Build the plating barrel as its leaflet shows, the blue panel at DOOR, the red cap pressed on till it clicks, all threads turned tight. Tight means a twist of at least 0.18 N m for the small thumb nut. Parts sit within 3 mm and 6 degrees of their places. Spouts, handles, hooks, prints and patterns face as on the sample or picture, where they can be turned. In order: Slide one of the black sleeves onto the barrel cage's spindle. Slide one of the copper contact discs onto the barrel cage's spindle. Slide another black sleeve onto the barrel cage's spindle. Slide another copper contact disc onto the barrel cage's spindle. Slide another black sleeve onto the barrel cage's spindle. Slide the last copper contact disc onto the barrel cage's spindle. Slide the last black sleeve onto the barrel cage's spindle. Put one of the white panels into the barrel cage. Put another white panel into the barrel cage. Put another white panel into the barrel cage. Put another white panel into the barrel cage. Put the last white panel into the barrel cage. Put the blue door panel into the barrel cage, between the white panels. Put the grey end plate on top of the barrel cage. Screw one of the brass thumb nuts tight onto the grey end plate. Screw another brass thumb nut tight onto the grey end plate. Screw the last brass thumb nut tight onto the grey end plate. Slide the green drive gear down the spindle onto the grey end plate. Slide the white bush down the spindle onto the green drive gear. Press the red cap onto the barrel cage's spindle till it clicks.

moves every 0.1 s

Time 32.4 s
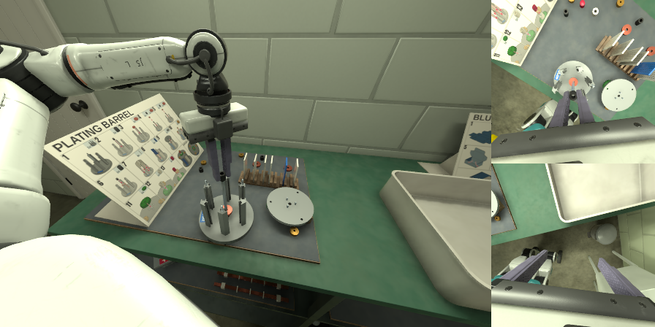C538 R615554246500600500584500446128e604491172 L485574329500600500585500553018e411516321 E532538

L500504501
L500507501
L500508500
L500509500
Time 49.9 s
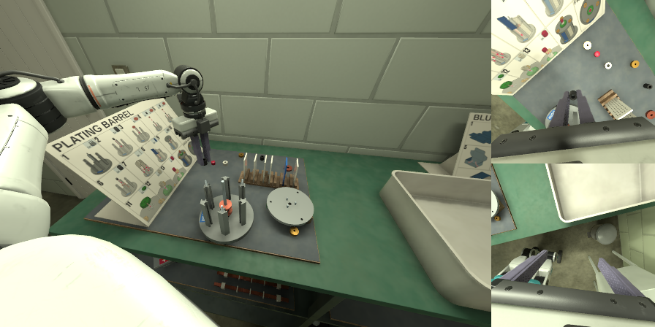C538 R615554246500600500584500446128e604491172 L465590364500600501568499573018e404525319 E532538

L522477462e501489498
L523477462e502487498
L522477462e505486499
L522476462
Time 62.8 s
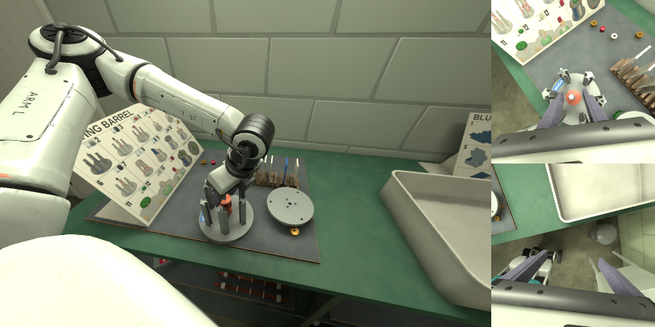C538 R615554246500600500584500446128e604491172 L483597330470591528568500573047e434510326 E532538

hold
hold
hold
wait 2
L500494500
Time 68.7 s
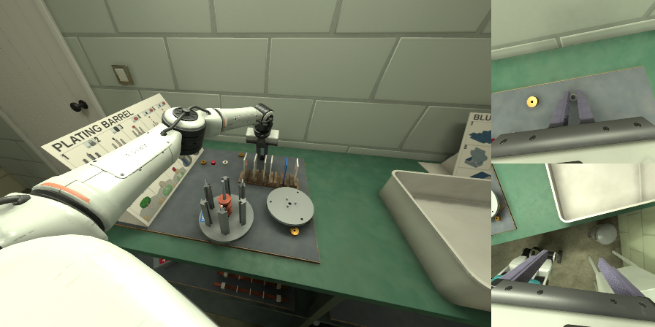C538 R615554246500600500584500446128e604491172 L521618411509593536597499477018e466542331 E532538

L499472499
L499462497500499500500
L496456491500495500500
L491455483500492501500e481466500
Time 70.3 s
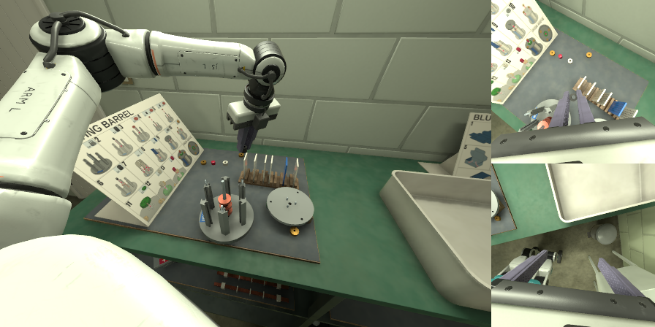C538 R615554246500600500584500446128e604491172 L497574362481593532584499554018e437507325 E532538

L483492460499482501500e494489494
L483492460499482501500e494488493
L483492460499482500500e493491494
L483493460499482500500e493493494
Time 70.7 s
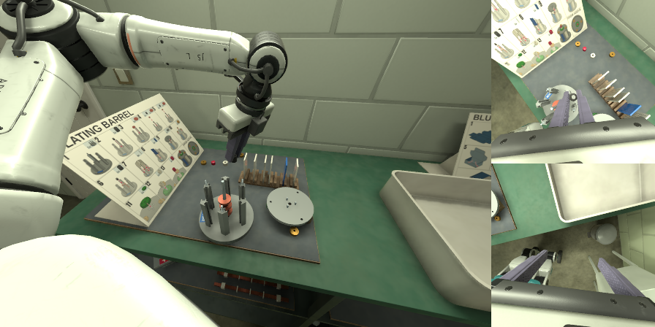C538 R615554246500600500584500446128e604491172 L489571344472593526566499575018e433503323 E532538

L484498462499482500500e494494495
L486504467498484500500e495497497
L491510478498490501500
L496512490499496501500
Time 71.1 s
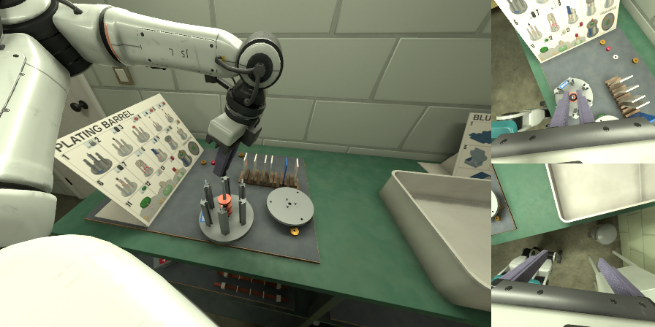C538 R615554246500600500584500446128e604491172 L483572331467593518548500588018e431501321 E532538

L500508497
hold
hold
L500500500
L500501500
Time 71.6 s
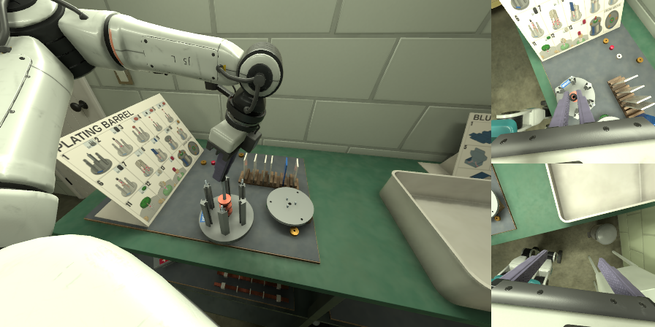C538 R615554246500600500584500446128e604491172 L483574330467593518547500588018e431502322 E532538

L500503500
L501506500
L501507501
L500507501
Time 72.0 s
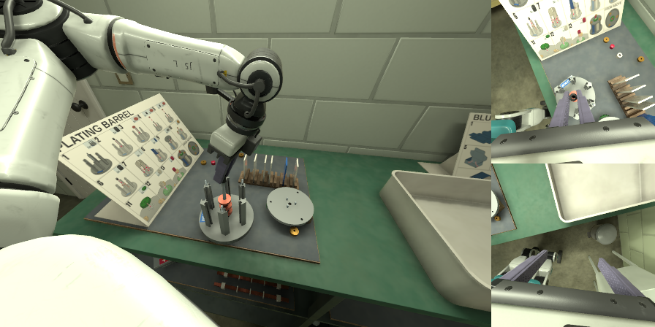C538 R615554246500600500584500446128e604491172 L483576330467593518547500588018e431503322 E532538

L499509500
L500514500
L500521500
L500526500
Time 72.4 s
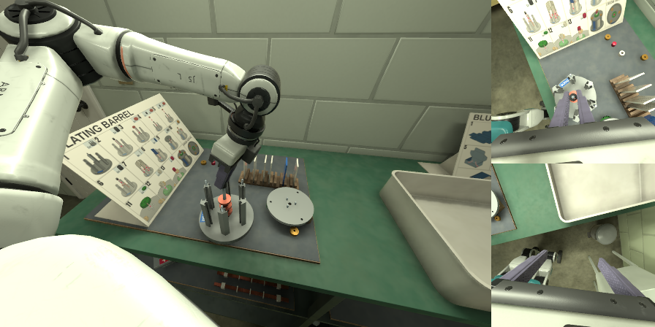C538 R615554246500600500584500446128e604491172 L483582330467593518547500588018e432505324 E532538

L500527500
L500525500
L500518500e503504502
L501510500500500499510
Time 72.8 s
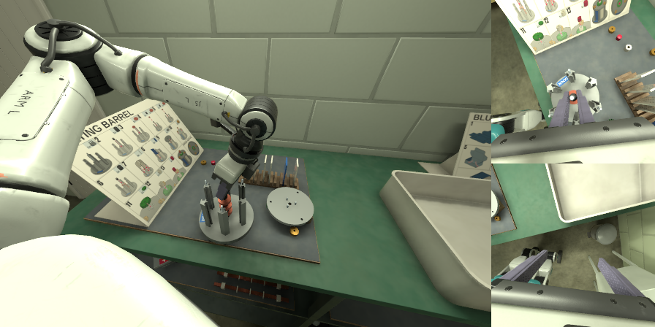C538 R615554246500600500584500446128e604491172 L483593330467593518547500588018e434509326 E532538

L501504500500500499506
L500501500
hold
hold
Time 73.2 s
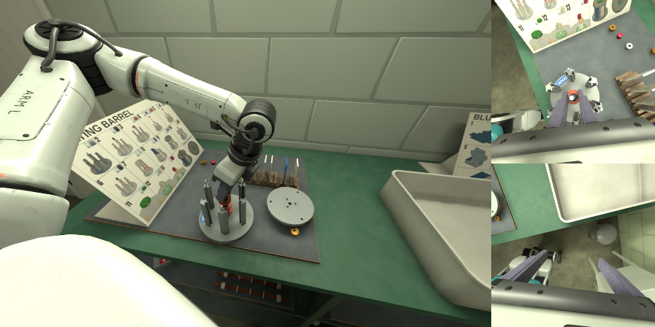C538 R615554246500600500584500446128e604491172 L483594330467593518547500588024e434509326 E532538

hold
L500493500
L500484500
L500473500
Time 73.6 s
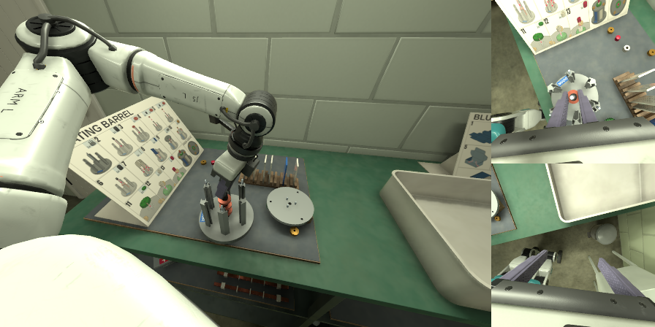C538 R615554246500600500584500446128e604491172 L483589330468593518548500588024e433508325 E532538

L500464501500500500497
L503461507499505499500
L506465516498512498500
L509481528497520496500e488501498
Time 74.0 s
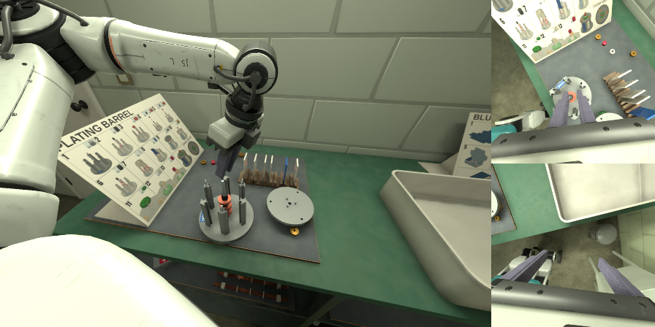C538 R615554246500600500584500446128e604491172 L485573335473594520559500581021e429504323 E532538

L513498537495528494500e487510502
L515507541493531494500e489515505
L515507541493532494500
L515507540493532495500
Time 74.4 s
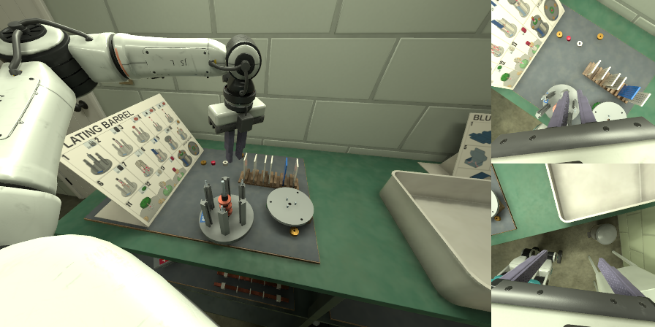C538 R615554246500600500584500446128e604491172 L492576352491598517589500546021e425510324 E532538

L514508539492532496500
L514508539492532497500
L514508538492531498500
L513512535492529499500
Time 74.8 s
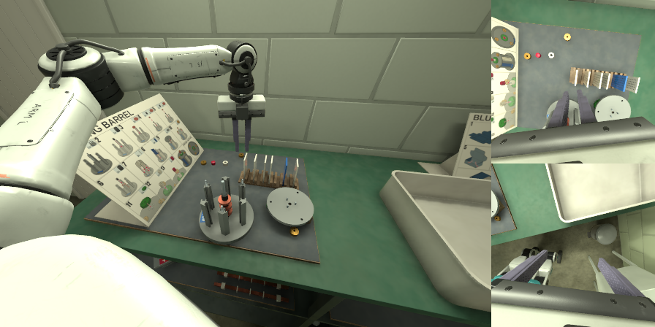C538 R615554246500600500584500446128e604491172 L497579368500600507600500506021e431516328 E532538

L510517530493526500500
L506518519497517501500
L503515507499507501500
L501508501
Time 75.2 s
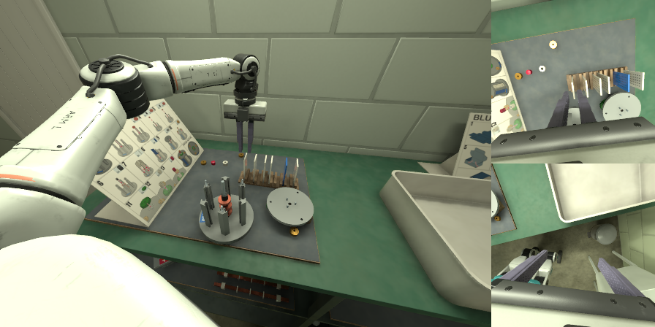C538 R615554246500600500584500446128e604491172 L500586376500600499598500480021e441521331 E532538

hold
L500501500501500500500
hold
hold
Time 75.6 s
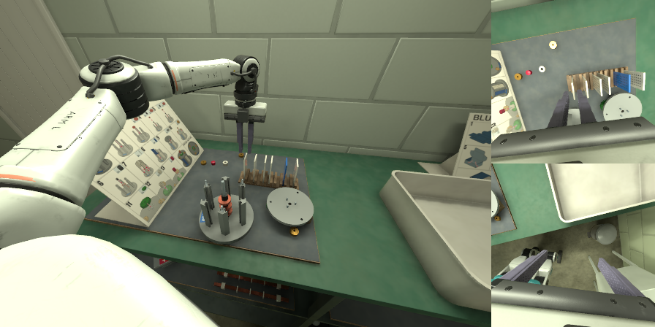C538 R615554246500600500584500446128e604491172 L500586376500600500598500480021e440522331 E532538

L500506500
L500514500
L500520500e499505501
L500522500e500505501
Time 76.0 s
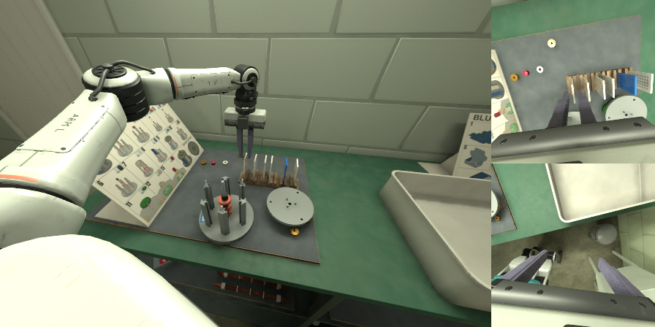C538 R615554246500600500584500446128e604491172 L500593376500600500598500480021e440523331 E532538

L501517500
L501510500
L500504500
hold
